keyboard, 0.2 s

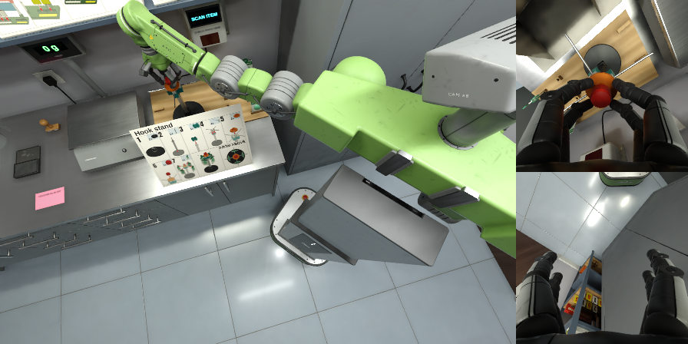R 829 890 514, 0 100 0, -81 0 58, 126, tips 18 -74 147, 18 74 147, -18 74 147, -18 -74 147. L -360 752 621, 0 100 -1, -92 1 39, 26, tips 19 22 147, 18 -20 147, -18 -20 147, -18 20 146. Base. Camera 1032, -2 95 31, 100 2 0

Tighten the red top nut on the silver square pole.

L> thumb 0 -4 0 middle 0 5 0
